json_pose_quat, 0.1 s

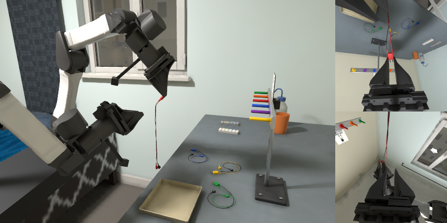R 431 199 239, 51 74 45, -81 59 -5, 20. L 503 239 302, 59 21 -78, -34 94 -1, 13. Camera 669 -456 446, -21 94 -28, 98 21 -2
{"right": {"position": [0.431, 0.199, 0.239], "rotation": [0.764, -0.259, 0.458, 0.374], "gripper": 0.020}, "left": {"position": [0.503, 0.239, 0.302], "rotation": [0.329, -0.163, 0.929, 0.054], "gripper": 0.013}}

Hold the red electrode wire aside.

{"right": {"position": [0.439, 0.206, 0.243], "rotation": [0.764, -0.260, 0.457, 0.373]}, "left": {"gripper": 0.011}}
